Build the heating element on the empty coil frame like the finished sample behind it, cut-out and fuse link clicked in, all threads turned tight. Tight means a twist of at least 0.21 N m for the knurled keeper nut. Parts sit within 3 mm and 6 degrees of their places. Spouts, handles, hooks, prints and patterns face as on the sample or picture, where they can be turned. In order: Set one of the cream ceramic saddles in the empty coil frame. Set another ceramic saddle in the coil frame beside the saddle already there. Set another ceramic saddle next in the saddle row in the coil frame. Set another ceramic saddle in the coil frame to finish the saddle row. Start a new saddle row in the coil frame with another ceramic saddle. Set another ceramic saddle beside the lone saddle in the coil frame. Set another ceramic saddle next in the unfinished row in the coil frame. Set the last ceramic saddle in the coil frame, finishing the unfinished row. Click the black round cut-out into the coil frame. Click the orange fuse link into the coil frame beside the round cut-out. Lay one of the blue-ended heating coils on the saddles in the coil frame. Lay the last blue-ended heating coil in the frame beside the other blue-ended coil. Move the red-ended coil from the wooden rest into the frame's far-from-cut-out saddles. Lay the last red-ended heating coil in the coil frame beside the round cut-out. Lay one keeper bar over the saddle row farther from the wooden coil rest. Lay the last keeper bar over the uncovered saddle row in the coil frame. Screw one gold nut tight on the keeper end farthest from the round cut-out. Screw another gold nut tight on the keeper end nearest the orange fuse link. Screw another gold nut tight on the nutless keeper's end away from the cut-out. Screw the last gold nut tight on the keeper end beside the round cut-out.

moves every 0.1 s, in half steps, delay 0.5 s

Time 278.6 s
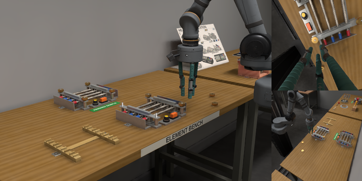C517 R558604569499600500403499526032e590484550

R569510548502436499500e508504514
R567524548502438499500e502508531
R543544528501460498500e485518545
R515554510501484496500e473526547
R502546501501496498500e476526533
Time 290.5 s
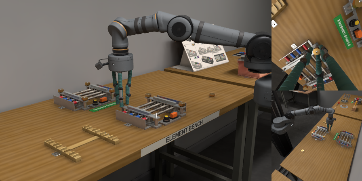C517 R485612563500600500408500540031e541535546

R500500500500396500500
R500500500500396500500
R500500500498396501500
R501500502498396501500
R500500500500396500500
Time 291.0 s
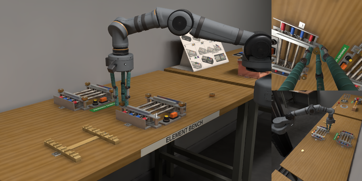C517 R485612563500600500416500446031e542531548

R502500499500396500500
R500500500500396500500
R501500502499398498500
R500500500499398498500
R499500498498396501500
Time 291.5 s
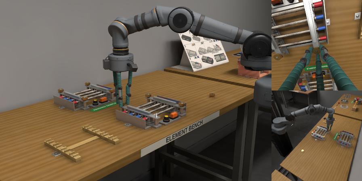C517 R485612563500600500499500400031e542529551

R500500500498396501500
R501500502500396500500
R500500500500398500500
R500500500500408500500
R500500500500426500500
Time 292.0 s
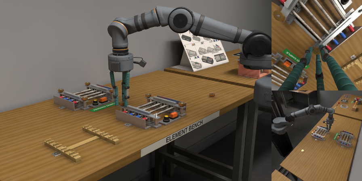C517 R485612563500600500582500443031e542529553

R500500500500458500500
R500500500500486500500
hold
hold
R500500500500524500491
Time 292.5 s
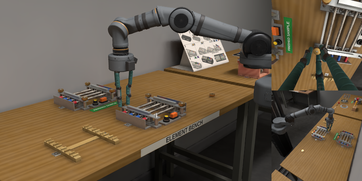C517 R485612563500600501596500527031e543530554

R500500500500550500500
R500500500500578500500
R500500500500598500500
R499500498500608500500
R500500500500610500500
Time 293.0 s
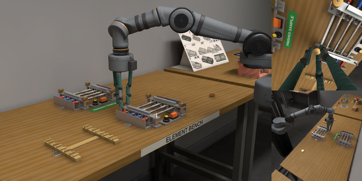C517 R485612563500600501596500527031e543530554

R498500501500610500500e496498486
R498500501500612500494
R498500501502612499500
R498500501502610499500
R498500501501610502500
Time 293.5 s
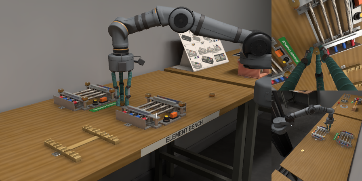C517 R485612563500600500581500442026e542529553

R498500501502612501500
R498500501502612499500
R498500501500610500500
R498500501501610502500
R498500501502610499500
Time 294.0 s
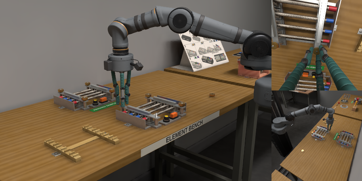C517 R485612563500600500490500401026e542529550

R498500501502610499500
R499500502501610502500e501518487
R499500502502612501500
R499500502502612499500
R499500502502610499500
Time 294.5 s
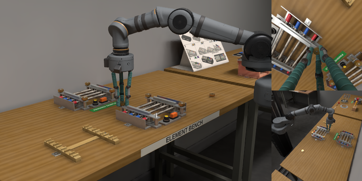C517 R485612563500600500409500459026e541531548

R499500502502610499500
R498500501502610499500
R498500501502610499500
R498500501502610501500
R500500500502610501500
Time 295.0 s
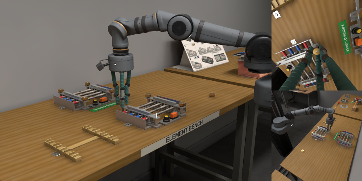C517 R485612563500600500419500558026e541536546

R500500500502606499500e499528496
R500500500500596500500
R500500500500558500500
R500500500500520500500
hold
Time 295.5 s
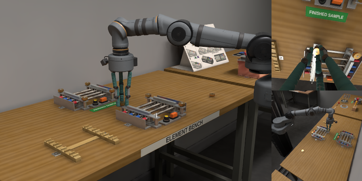C517 R485612563500600501509499600026e541541545

hold
R500500500500466500510
R500500500500432500505
R500500500500410500500
R500500500500396500500
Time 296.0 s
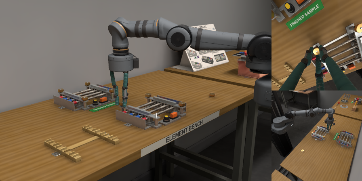C517 R485612563500600501553500585026e541545545

R498500501500390500500
R500500500500390500500
R500500500498390501500
R500500500498390501500e502484506
R498498501500388500500
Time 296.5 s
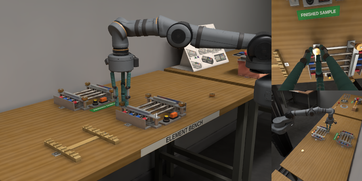C517 R485612563500600501492499600031e541541545

R500500500500388500500
R500500500500390500500
R500500500498390501500
R500498500498390501500
R501500502500390500500
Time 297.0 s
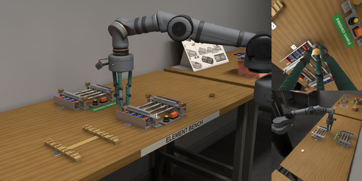C517 R485612563500600501410500543031e541535546

R500500500500390500500
R500500500500390500500
R500500500498390501500
R500500500498390499500
R500500500499388498500
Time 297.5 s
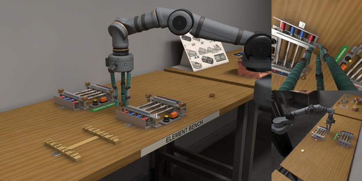C517 R485612563500600501418500443031e542530548

R500500500500388500500
R502500499498390501500
R500500500498390501500
R500500500500390500500
R500500500500390500500
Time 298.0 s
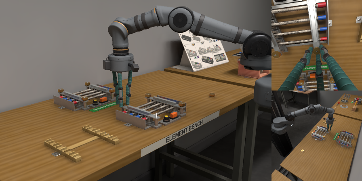C517 R485612563500600501508501400031e542529551

R500500500500390500500
R501500502500392500500
R500500500499402498500
R500500500499420498500
R499500498500454500500
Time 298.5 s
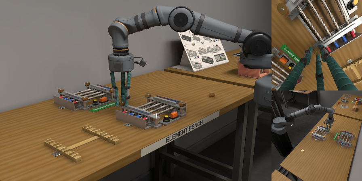C517 R485612563500600500590500457031e542529553

hold
R500500500500498500500
hold
R500500500
R500500500500504500491
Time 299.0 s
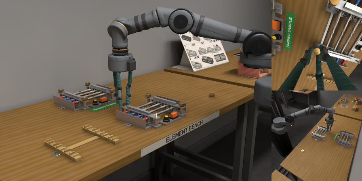C517 R485612563500600501594500533031e542530554

R500500500500524500500
R500500500500548500500
R500500500500578500500
R500500500500600500500
R500500500500608500494
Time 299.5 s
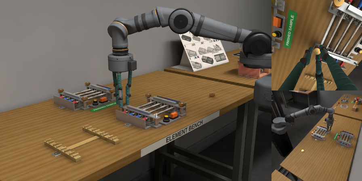C517 R485612563500600501594500533031e542530554

R500500500500610500500
R498500501502610499500e500496485
R498500501502612499500
R498500501502612499500
R498500501502610501500
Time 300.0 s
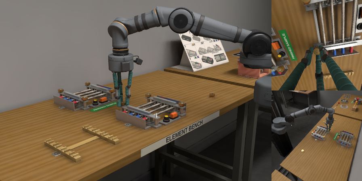C517 R485612563500600500592500460026e542530554

R498500501502610501500
R498500501500610500500
R498500501500610500500
R498500501502612501500
R498500501502612501500e500510484
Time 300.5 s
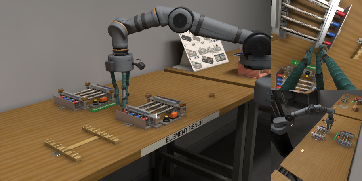C517 R485612563500600500511500401026e542529551

R498500501502610499500
R498500501502610499500
R499500502502610501500
R499500502502610501500
R499500502502612499500
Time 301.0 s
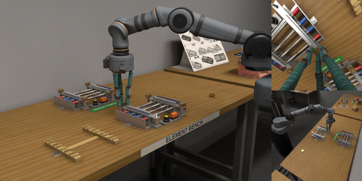C517 R485612563500600500420500441026e542530548

R499500502500612500500e500524494
R499500502502610499500
R499500502502610499500
R499500502502610501500
R498500501502610501500
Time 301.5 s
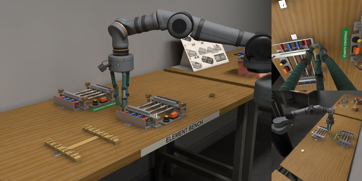C517 R485612563500600500408500540026e541535546

R500500500502610499500
R500500500500606500500e498530499
R500500500500594500500
R500500500500558500500
R500500500500522500500
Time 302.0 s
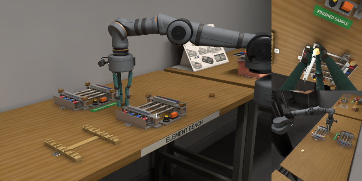C517 R485613563500600500488500599026e541541545

hold
hold
R500500500500466500510
R500500500500432500505
R500500500500408500500
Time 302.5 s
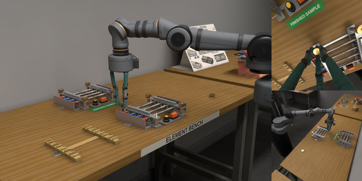C517 R485613563500600500552500585026e541545545

R500500500500396500500
R500500500500390500500
R500500500500390500500
R498500501500390500500
R498500501498390501500e502486506
